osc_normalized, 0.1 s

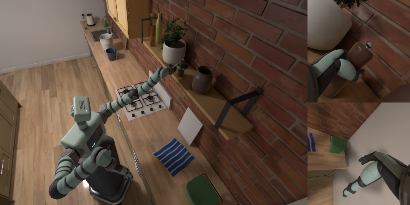R 457 -239 645, 0 0 -100, 100 0 0, 81, tips 13 -10 103, 18 89 104, 3 90 105. L 602 583 851, 99 10 -1, 10 -99 0, 5, tips 14 -33 101, 17 -56 104, 4 -46 98. Camera 697 -514 1590, -21 65 -73, 94 34 3

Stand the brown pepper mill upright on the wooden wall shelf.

[0.000, 0.000, 0.000, 0.000, 0.000, 0.000, -1.00, 0.000, 0.000, 0.000, 0.000, 0.000, 0.000, 0.000, 0.000, 0.000, 0.000, 0.000, 0.000, 0.000, 0.000, 0.000, 1.00, 0.000, 0.000, 0.000, 0.000, 0.000, 0.000, 0.000, 0.000, 0.000]
